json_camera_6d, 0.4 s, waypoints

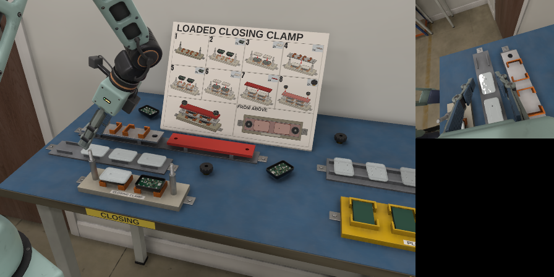R -282 -12 912, -53 62 58, 27 -52 81, 57. Base. Camera 549, 0 -84 -54
{"arm": {"position": [-0.282, -0.012, 0.912], "rotation": [-0.801, -0.588, -0.109, 0.272, -0.520, 0.810], "gripper": 0.057}, "base": [0.000, 0.000, 0.000]}

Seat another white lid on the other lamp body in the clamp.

{"arm": {"position": [-0.281, 0.010, 0.927], "rotation": [-0.800, -0.591, -0.106, 0.276, -0.519, 0.809], "gripper": 0.057}, "base": [0.000, 0.000, 0.000]}
